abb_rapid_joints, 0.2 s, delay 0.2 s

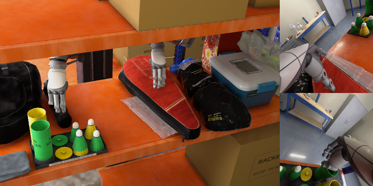R joints 73 72 -57 74 61 -73 50, 776 -571 255, 6 -4 -100, 86 -51 7, 14, tips 16 35 135, 26 66 136, 7 66 135, -11 43 71. L joints 76 26 -53 100 50 -89 56, 679 -64 187, 0 0 -100, -92 40 0, 104, tips 9 10 133, 25 -112 135, 6 -113 135, -11 -113 131. Torso joints 689. Base. Camera 1847 -938 1064, -69 47 -55, 53 84 5
T_ROB_R: MoveAbsJ [73.1,72.3,-56.8,74.3,60.7,-73.1,50.5], vmax, fine, tool0;
T_ROB_R: g_MoveTo 14.5;
T_ROB_R: Set_thumb [16.0,35.4,134.8];
T_ROB_R: Set_index [26.4,66.3,136.2];
T_ROB_R: Set_middle [6.6,65.9,135.4];
T_ROB_R: Set_ring [-10.7,43.5,71.4];
T_ROB_L: MoveAbsJ [75.5,26.1,-53.1,100.5,50.1,-88.6,55.8], vmax, fine, tool0;
T_ROB_L: g_MoveTo 103.7;
T_ROB_L: Set_thumb [8.8,10.0,133.1];
T_ROB_L: Set_index [24.9,-112.4,134.9];
T_ROB_L: Set_middle [6.5,-112.6,135.3];
T_ROB_L: Set_ring [-11.4,-113.2,131.3];
Set_torso [689.1];
Set_base [0.0,0.0,0.0];

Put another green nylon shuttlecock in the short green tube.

T_ROB_R: MoveAbsJ [66.9,69.9,-57.9,80.9,54.9,-70.8,60.3], vmax, fine, tool0;
T_ROB_R: g_MoveTo 46.4;
T_ROB_R: Set_thumb [13.4,18.6,134.7];
T_ROB_R: Set_index [25.6,82.6,135.6];
T_ROB_R: Set_middle [6.7,82.8,135.4];
T_ROB_R: Set_ring [-10.7,43.5,71.7];
T_ROB_L: Set_thumb [8.8,9.9,133.1];
T_ROB_L: Set_ring [-11.4,-113.3,131.3];
Set_base [-0.2,0.0,0.0];
